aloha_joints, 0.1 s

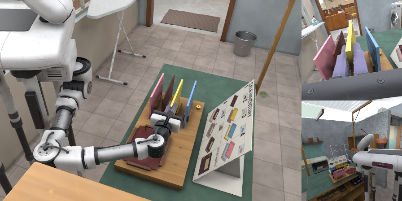R joints 104 85 -86 111 -5 60 -85, 636 -148 209, 40 92 2, 92 -40 0, 8. Torso joints 582. Camera 437 -936 916, 10 75 -65, 99 -9 6
[1.819, 1.486, -1.504, 1.935, -0.089, 1.048, -1.476, 0.07, 0.582]

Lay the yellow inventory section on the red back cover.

[1.875, 1.470, -1.501, 1.822, -0.089, 1.219, -1.485, 0.00, 0.589]
